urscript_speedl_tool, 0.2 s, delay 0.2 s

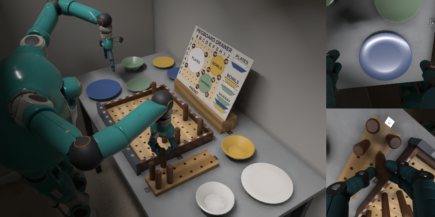R -14 825 781, -1 100 0, -92 -1 40, 15, tips 0 -16 145, 12 15 147, -12 18 147. L -297 808 1425, 0 100 0, 32 0 -95, 126, tips 0 75 145, 12 -74 147, -12 -74 147. Base. Camera 974, -1 62 78, 100 2 0

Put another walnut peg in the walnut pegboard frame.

speedl(in_tool([-0.123, 0.132, -0.057, 0.01, 0.03, 0.00]), a=5) # right
rq_move(254) # right
set_thumb([0.000, 0.000, 0.000]) # right
set_index([0.000, 0.000, 0.000]) # right
set_middle([0.000, 0.000, 0.000]) # right
speedl(in_tool([0.000, 0.000, 0.000, 0.00, 0.00, 0.00]), a=5) # left
rq_move(0) # left
set_thumb([0.000, 0.000, 0.000]) # left
set_index([0.000, 0.000, 0.000]) # left
set_middle([0.000, 0.000, 0.000]) # left
set_base([0.000, 0.000, 0.00])
